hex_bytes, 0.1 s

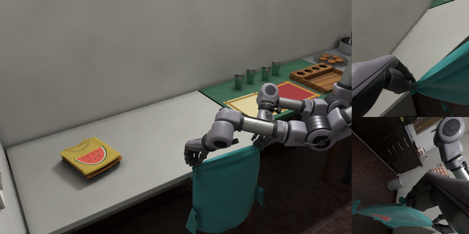R 330 802 1087, -42 87 -26, 19 -19 -96, 0, tips 12 43 125, 21 51 126, 5 52 127, -11 47 122, -28 48 110. L 65 802 976, -18 98 -4, 49 5 -87, 0, tips 14 -42 125, 21 -56 127, 5 -52 127, -11 -47 122, -28 -49 109. Base. Camera 1703, -1 52 85, 100 2 0

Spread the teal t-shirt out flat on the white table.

800800800800800800FFF800800800800800800800800800800800800800800800800800800800800800FFF800800800800800800800800800800800800800800800889703800
